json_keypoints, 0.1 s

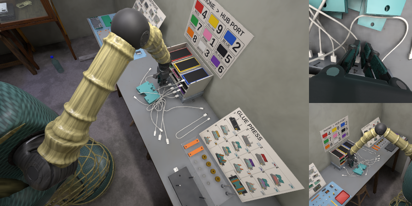R 820 -216 34, 6 -4 -100, 49 87 -1, 15. Base. Camera 191 -501 943, 44 21 -87, 59 -80 10
{"arm": {"points": [813.3, -211.3, 153.7, 811.7, -231.2, 34.1, 828.8, -200.6, 33.9]}, "base": [0.0, 0.0, 0.000]}

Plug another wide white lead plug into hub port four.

{"arm": {"points": [816.7, -211.8, 153.4, 818.7, -225.2, 33.7, 828.5, -207.7, 33.6]}, "base": [0.1, 0.0, 0.000]}
